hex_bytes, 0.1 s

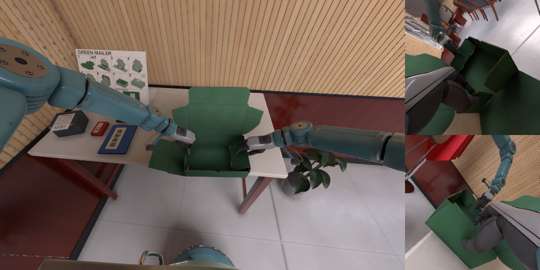R 169 517 352, -36 91 19, -93 -36 -2, 21, tips 15 22 124, 15 72 125, 6 44 67. L -64 516 385, 1 97 23, -100 0 3, 0, tips 16 -41 122, 17 -53 124, 7 -45 63. Base. Head 3 49. Camera 1358, 0 75 66, 100 0 0

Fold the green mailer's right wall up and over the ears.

800800800800800800CE27FF7F380480080080080080080D8117F980A800800800FFF800800800800800800800800800800800800800800
